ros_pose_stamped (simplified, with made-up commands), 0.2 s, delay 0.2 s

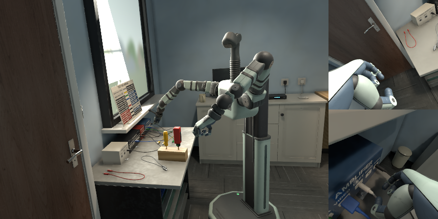R 482 -666 61, 50 -5 -87, -45 -87 -21, 10, tips 14 23 91, 14 55 92, 5 37 62, -8 34 56. L 477 381 306, -3 -17 -99, -99 16 0, 13, tips 14 -21 91, 14 -58 92, 6 -37 62, -8 -34 56. Base. Camera 926 1383 739, -25 -93 -25, -96 28 -8
right_pose: {position: {x: 0.4822, y: -0.6659, z: 0.0611}, orientation: {x: -0.932, y: 0.252, z: -0.256, w: 0.043}}
right_gripper: {position: 0.0101}
right_thumb: {thumb_x: 0.0139, thumb_y: 0.0234, thumb_z: 0.0908}
right_index: {index_x: 0.0144, index_y: 0.0551, index_z: 0.0916}
right_middle: {middle_x: 0.0055, middle_y: 0.0370, middle_z: 0.0618}
right_ring: {ring_x: -0.0083, ring_y: 0.0335, ring_z: 0.0557}
left_pose: {position: {x: 0.4772, y: 0.3810, z: 0.3064}, orientation: {x: 0.645, y: -0.760, z: 0.055, w: 0.065}}
left_gripper: {position: 0.0135}
left_thumb: {thumb_x: 0.0142, thumb_y: -0.0213, thumb_z: 0.0906}
left_index: {index_x: 0.0141, index_y: -0.0576, index_z: 0.0916}
left_middle: {middle_x: 0.0055, middle_y: -0.0370, middle_z: 0.0624}
left_ring: {ring_x: -0.0081, ring_y: -0.0339, ring_z: 0.0558}
base: {forward: 0.0000, left: 0.0000, turn_left: 0.000}

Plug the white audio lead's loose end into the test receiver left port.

right_pose: {position: {x: 0.4339, y: -0.6374, z: 0.0953}, orientation: {x: -0.932, y: 0.252, z: -0.255, w: 0.043}}
right_thumb: {thumb_x: 0.0144, thumb_y: 0.0232, thumb_z: 0.0911}
right_index: {index_x: 0.0141, index_y: 0.0557, index_z: 0.0916}
right_middle: {middle_x: 0.0055, middle_y: 0.0371, middle_z: 0.0620}
right_ring: {ring_x: -0.0083, ring_y: 0.0335, ring_z: 0.0558}
left_pose: {position: {x: 0.4774, y: 0.3811, z: 0.3063}, orientation: {x: 0.645, y: -0.760, z: 0.054, w: 0.065}}
left_gripper: {position: 0.0141}
left_thumb: {thumb_x: 0.0142, thumb_y: -0.0212, thumb_z: 0.0906}
left_index: {index_x: 0.0140, index_y: -0.0575, index_z: 0.0916}
left_middle: {middle_x: 0.0055, middle_y: -0.0364, middle_z: 0.0617}
left_ring: {ring_x: -0.0089, ring_y: -0.0339, ring_z: 0.0563}
base: {forward: 0.0002, left: -0.0001, turn_left: 0.000}
